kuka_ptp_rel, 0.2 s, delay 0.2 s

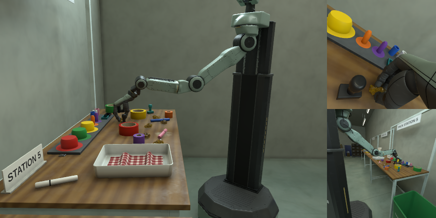R joints 40 46 52 -14 -64 23, 660 -528 861, 0 0 -100, 49 -87 0, 8, tips 19 42 148, 31 68 149, 8 70 149, -14 49 77. Torso joints 619. Base. Camera 1602 582 1246, -76 -62 -22, -63 77 1

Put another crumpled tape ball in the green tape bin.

PTP_REL {A1 -0.01, A2 0.31, A3 3.77, A4 0.40, A5 -3.96, A6 -1.02}
GRIP(0.0)
SET_thumb({thumb_x 0.1, thumb_y -2.9, thumb_z 1.0})
SET_index({index_x -0.1, index_y 1.3, index_z 0.6})
SET_middle({middle_x 0.5, middle_y 0.8, middle_z 1.2})
SET_ring({ring_x 0.0, ring_y 0.5, ring_z -1.8})
